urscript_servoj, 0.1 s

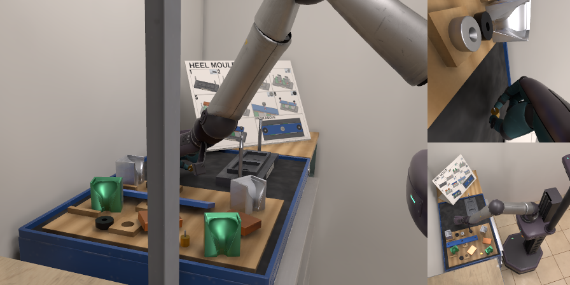R joints -10 56 -24 93 -123 19 104, 649 -195 25, 2 -71 -71, 100 3 0, 4, tips 16 34 123, 16 61 124, 7 44 68, -10 40 60, -21 40 55. Torso joints 811. Base. Camera 253 762 357, 32 -91 -25, -94 -34 3
servoj([-0.1699, 0.9827, -0.4193, 1.6299, -2.1385, 0.3345, 1.8127])
rq_move(245)
set_thumb([0.016, 0.034, 0.123])
set_index([0.016, 0.061, 0.124])
set_middle([0.007, 0.044, 0.068])
set_ring([-0.010, 0.040, 0.060])
set_little([-0.021, 0.040, 0.055])
set_torso([0.811])
set_base([0.000, 0.000, 0.0000])

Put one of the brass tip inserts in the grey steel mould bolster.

servoj([-0.1877, 0.9596, -0.4447, 1.6358, -2.0997, 0.3100, 1.7748])
rq_move(250)
set_thumb([0.016, 0.035, 0.123])
set_index([0.016, 0.060, 0.124])
set_middle([0.006, 0.044, 0.066])
set_ring([-0.010, 0.040, 0.059])
set_little([-0.021, 0.041, 0.053])
